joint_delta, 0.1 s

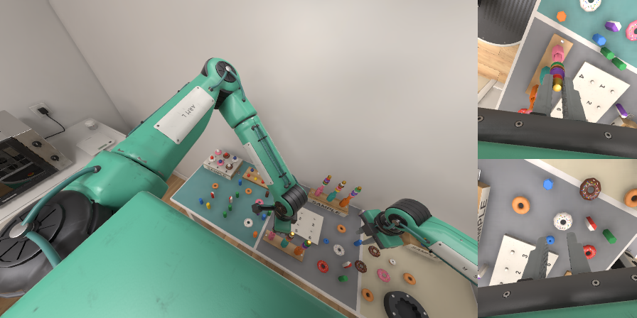R joints 57 55 -80 110 -114 80 111, 507 -277 152, 0 0 -100, -82 -57 0, 25. L joints 98 9 -129 119 77 -53 -141, 383 17 171, 0 0 -100, 95 30 0, 13. Torso joints 802. Base. Camera 125 37 791, 58 33 -75, 49 -87 0

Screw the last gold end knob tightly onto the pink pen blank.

L498501503500501497516495 B500500500
